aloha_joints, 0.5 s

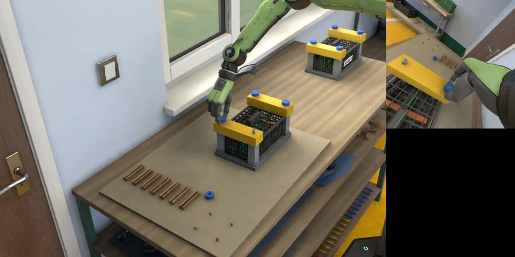R joints -53 94 67 24 92, 368 -628 170, 0 0 -100, 100 3 0, 13, tips 14 27 124, 16 65 126, 6 45 70, -10 42 61. Torso joints 866. Base. Camera 1449 208 1037, -62 -56 -55, -64 77 -6
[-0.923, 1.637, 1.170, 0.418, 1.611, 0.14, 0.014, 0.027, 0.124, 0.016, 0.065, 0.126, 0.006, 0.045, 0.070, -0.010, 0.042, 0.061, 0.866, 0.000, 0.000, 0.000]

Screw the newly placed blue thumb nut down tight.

[-0.926, 1.639, 1.170, 0.416, 1.614, 0.20, 0.007, 0.024, 0.124, 0.023, 0.068, 0.126, 0.006, 0.045, 0.069, -0.010, 0.042, 0.061, 0.866, 0.000, 0.000, 0.000]
